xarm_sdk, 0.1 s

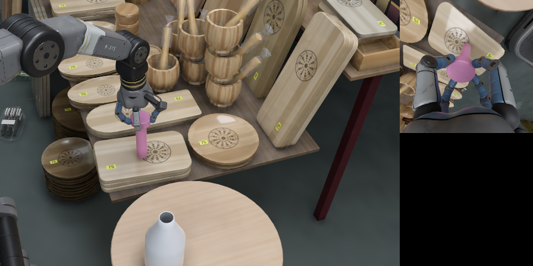R 497 263 185, 9 5 -99, -96 28 -7, 42, tips 0 -35 122, 21 0 122, 0 21 122, -35 0 122. Camera 212 -669 1081, 32 65 -69, 92 -37 8
arm.set_servo_cartesian([496.8, 263.5, 185.4, -175.8, 4.3, -106.3])
arm.set_gripper_position(286)
arm.move_thumb(0.0, -34.8, 122.5)
arm.move_index(21.3, 0.0, 121.7)
arm.move_middle(0.0, 21.0, 122.5)
arm.move_ring(-34.6, 0.0, 122.4)

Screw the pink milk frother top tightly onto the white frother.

arm.set_servo_cartesian([495.6, 262.0, 193.8, -175.8, 4.3, -106.3])
arm.set_gripper_position(187)
arm.move_thumb(0.0, -0.6, 105.0)
arm.move_index(-16.7, 0.0, 92.1)
arm.move_middle(0.0, -20.0, 89.5)
arm.move_ring(11.3, 0.0, 94.5)
